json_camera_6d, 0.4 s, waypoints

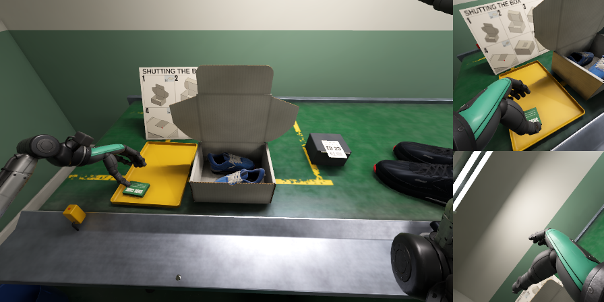R 210 -257 227, -74 -53 41, 67 -57 48, 96, tips 15 -12 123, 21 106 124, 4 106 125, -13 107 122, -28 104 102. L -282 67 566, 44 74 52, -17 63 -76, 68, tips 15 -5 124, 21 -89 126, 4 -89 125, -12 -89 121, -27 -89 109. Base. Head 2 35. Camera 513, 0 -75 -66
{"right": {"position": [0.210, -0.257, 0.227], "rotation": [0.017, -0.628, -0.778, 0.667, -0.572, 0.477], "gripper": 0.096, "thumb": [0.015, -0.012, 0.123], "index": [0.021, 0.106, 0.124], "middle": [0.004, 0.106, 0.125], "ring": [-0.013, 0.107, 0.122], "little": [-0.028, 0.104, 0.102]}, "left": {"position": [-0.282, 0.067, 0.566], "rotation": [0.885, -0.243, -0.398, -0.168, 0.632, -0.757], "gripper": 0.068, "thumb": [0.015, -0.005, 0.124], "index": [0.021, -0.089, 0.126], "middle": [0.004, -0.089, 0.125], "ring": [-0.012, -0.089, 0.121], "little": [-0.027, -0.089, 0.109]}, "base": [0.000, 0.000, 0.000], "head": [0.035, 0.611]}

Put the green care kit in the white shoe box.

{"right": {"position": [0.209, -0.257, 0.226], "rotation": [0.019, -0.629, -0.777, 0.669, -0.570, 0.477], "gripper": 0.096, "thumb": [0.015, -0.012, 0.123], "index": [0.021, 0.106, 0.124], "middle": [0.004, 0.106, 0.125], "ring": [-0.013, 0.107, 0.122], "little": [-0.028, 0.104, 0.102]}, "left": {"position": [-0.311, 0.079, 0.576], "rotation": [0.886, -0.238, -0.398, -0.169, 0.634, -0.755], "gripper": 0.069, "thumb": [0.015, -0.004, 0.124], "index": [0.021, -0.089, 0.125], "middle": [0.004, -0.089, 0.125], "ring": [-0.012, -0.090, 0.121], "little": [-0.028, -0.092, 0.108]}, "base": [0.000, 0.000, 0.000], "head": [0.030, 0.600]}
